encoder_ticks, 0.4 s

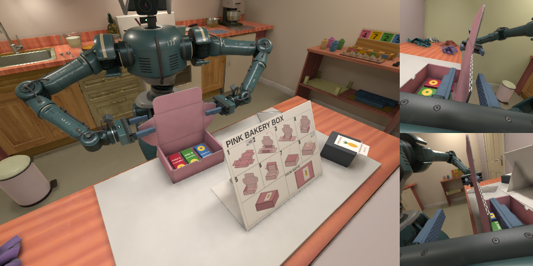R joints 65 61 -93 103 -4 59 -116, 368 -104 990, -20 98 1, 98 20 0, 85. L joints 82 78 -121 121 20 41 -142, 347 142 990, 19 -98 0, -98 -19 0, 40. Torso joints 399. Base. Camera 1025 -99 1426, -75 24 -61, 31 95 -1
2793,2744,985,3217,2002,2719,734,85,2987,2932,673,3422,2272,2516,438,40,399,0,0,2048

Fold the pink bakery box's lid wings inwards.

2785,2730,989,3244,1998,2677,736,85,2967,2899,694,3432,2309,2476,405,40,399,0,0,2048
